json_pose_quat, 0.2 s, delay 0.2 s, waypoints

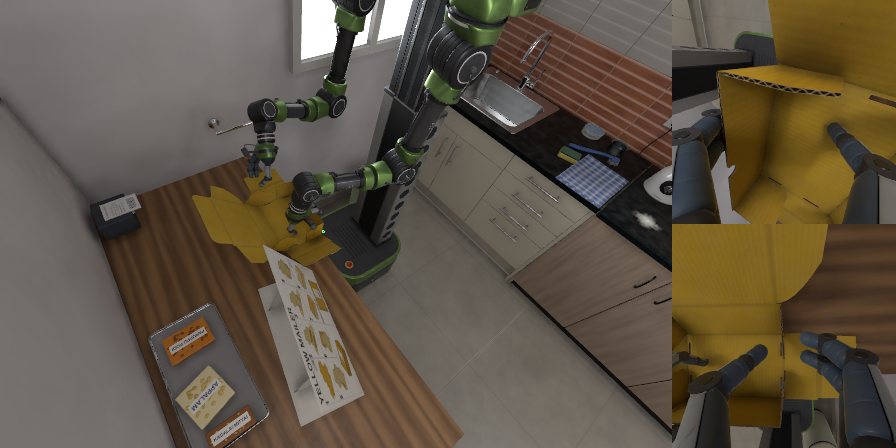R 541 -76 987, 36 3 -93, 3 -100 -2, 35, tips 0 -27 145, 12 25 146, -12 25 146. L 452 118 882, -39 -12 -91, 92 6 -40, 96, tips 0 57 146, 12 -56 147, -12 -56 146. Base. Camera 831 674 1834, -40 -42 -81, -81 57 11
{"right": {"position": [0.541, -0.076, 0.987], "rotation": [0.011, -0.983, -0.014, -0.183], "gripper": 0.035, "thumb": [0.000, -0.027, 0.145], "index": [0.012, 0.025, 0.146], "middle": [-0.012, 0.025, 0.146]}, "left": {"position": [0.452, 0.118, 0.882], "rotation": [0.102, -0.662, -0.721, 0.180], "gripper": 0.096, "thumb": [0.000, 0.057, 0.146], "index": [0.012, -0.056, 0.147], "middle": [-0.012, -0.056, 0.146]}, "base": [0.000, 0.000, 0.000]}

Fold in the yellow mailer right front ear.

{"right": {"position": [0.535, -0.071, 0.986], "rotation": [0.023, -0.988, 0.017, -0.153], "gripper": 0.036, "thumb": [0.000, -0.026, 0.145], "index": [0.012, 0.026, 0.146], "middle": [-0.012, 0.026, 0.146]}, "left": {"position": [0.447, 0.119, 0.876], "rotation": [0.114, -0.653, -0.724, 0.192], "gripper": 0.098, "thumb": [0.000, 0.060, 0.146], "middle": [-0.012, -0.055, 0.148]}}
